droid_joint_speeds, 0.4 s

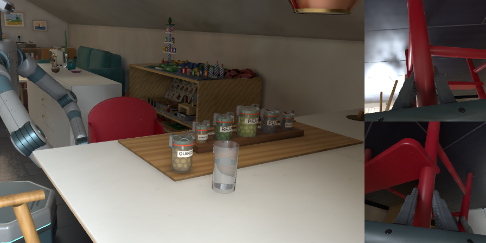R joints 43 49 -102 86 -163 -1 -147, 516 -216 308, 38 60 -71, -85 52 -2, 31. L joints 44 35 -103 87 33 -10 20, 489 47 303, 25 -66 -71, 91 41 -6, 31. Torso joints 460. Base. Camera 552 -2002 1171, 19 95 -24, 98 -19 3

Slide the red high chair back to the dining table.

[0.00, 0.02, 0.01, 0.04, 0.00, 0.02, 0.00, 0.84, -0.01, 0.01, 0.01, 0.01, -0.01, -0.01, 0.00, 1.00, 0.000, 0.001, 0.001, 0.001]
